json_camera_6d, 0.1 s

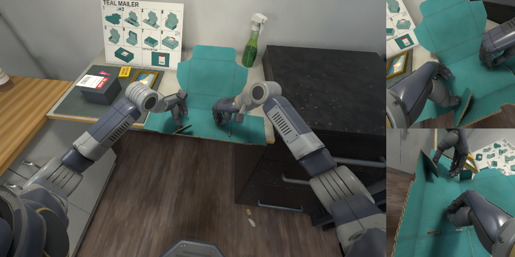R 107 -22 728, -1 61 80, -82 -46 34, 0, tips 15 43 123, 22 49 125, 5 47 123, -12 51 122, -28 53 109. L -41 -37 711, 33 66 67, -16 74 -65, 58, tips 17 -11 125, 21 -84 125, 4 -83 125, -13 -84 122, -27 -86 109. Base. Head 8 52. Camera 1476, 0 -62 -79
{"right": {"position": [0.107, -0.022, 0.728], "rotation": [-0.574, 0.647, -0.501, -0.818, -0.463, 0.341], "gripper": 0.000, "thumb": [0.015, 0.043, 0.123], "index": [0.022, 0.049, 0.125], "middle": [0.005, 0.047, 0.123], "ring": [-0.012, 0.051, 0.122], "little": [-0.028, 0.053, 0.109]}, "left": {"position": [-0.041, -0.037, 0.711], "rotation": [0.930, -0.109, -0.351, -0.158, 0.743, -0.650], "gripper": 0.058, "thumb": [0.017, -0.011, 0.125], "index": [0.021, -0.084, 0.125], "middle": [0.004, -0.083, 0.125], "ring": [-0.013, -0.084, 0.122], "little": [-0.027, -0.086, 0.109]}, "base": [0.000, 0.000, 0.000], "head": [0.139, 0.906]}

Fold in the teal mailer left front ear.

{"right": {"position": [0.109, -0.012, 0.739], "rotation": [-0.576, 0.644, -0.504, -0.818, -0.452, 0.356], "gripper": 0.000, "thumb": [0.019, 0.070, 0.109], "index": [0.019, 0.034, 0.117], "middle": [0.005, 0.042, 0.120], "ring": [-0.012, 0.051, 0.122], "little": [-0.028, 0.053, 0.109]}, "left": {"position": [-0.084, -0.043, 0.711], "rotation": [0.923, -0.049, -0.382, -0.201, 0.785, -0.586], "gripper": 0.059, "thumb": [0.016, -0.009, 0.125], "index": [0.021, -0.083, 0.125], "middle": [0.004, -0.082, 0.125], "ring": [-0.013, -0.084, 0.122], "little": [-0.028, -0.086, 0.109]}, "base": [0.000, 0.000, 0.000], "head": [0.137, 0.906]}
